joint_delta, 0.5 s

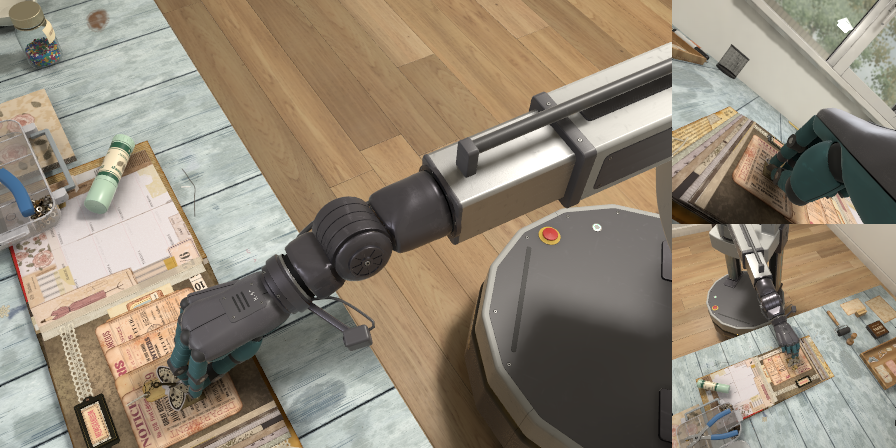R joints -40 84 115 15 -17 -16, 631 533 782, 36 36 -86, 61 61 51, 0, tips 15 43 121, 24 52 120, 6 51 123, -8 28 64, -17 31 56. Torso joints 459. Camera 411 759 1472, 16 -55 -82, -96 -28 0

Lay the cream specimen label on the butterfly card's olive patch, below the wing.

R500502498498498502500t500499500i501500500m500501500r500500500l500500499
